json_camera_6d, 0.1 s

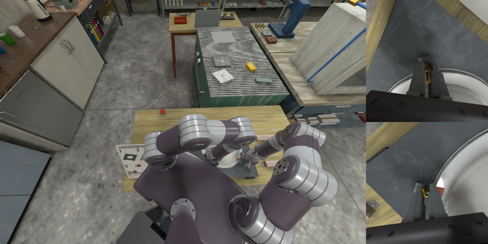R 412 274 849, 0 50 87, -95 -28 16, 13. L 173 282 845, -1 50 87, -42 -79 45, 13. Base. Head 34 60. Camera 951, 0 -50 -87
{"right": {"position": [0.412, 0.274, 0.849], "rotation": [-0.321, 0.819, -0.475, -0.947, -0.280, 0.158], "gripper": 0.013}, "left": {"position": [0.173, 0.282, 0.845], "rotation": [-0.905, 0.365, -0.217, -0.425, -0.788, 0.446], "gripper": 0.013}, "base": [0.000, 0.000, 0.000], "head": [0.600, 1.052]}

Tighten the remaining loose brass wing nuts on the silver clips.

{"right": {"position": [0.414, 0.272, 0.850], "rotation": [-0.740, 0.586, -0.329, -0.672, -0.642, 0.368], "gripper": 0.000}, "left": {"position": [0.177, 0.281, 0.846], "rotation": [-0.998, -0.058, 0.034, 0.067, -0.867, 0.494], "gripper": 0.001}, "base": [0.000, 0.000, 0.000], "head": [0.598, 1.052]}
